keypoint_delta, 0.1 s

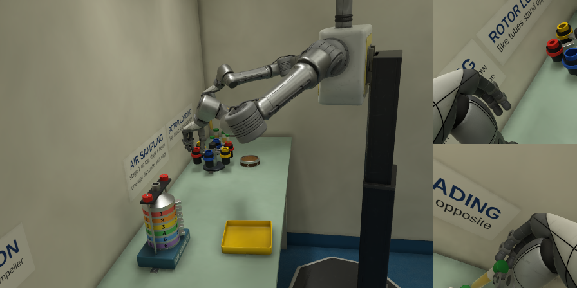R -77 506 2010, 0 100 0, -89 0 45, 14, tips 16 36 133, 26 67 135, 6 65 134, -11 46 61. L -127 537 1462, 0 100 0, 74 0 -67, 49, tips 13 -18 134, 25 -83 135, 7 -84 136, -11 -43 71. Base. Camera 1589, -3 33 94, 100 8 0

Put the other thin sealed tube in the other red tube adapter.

R483488449488500507511500494t501515495i498491497m500495498r500499500 L500500500496500502502500496t500500500i500500500m500500500r500500500 B500500500
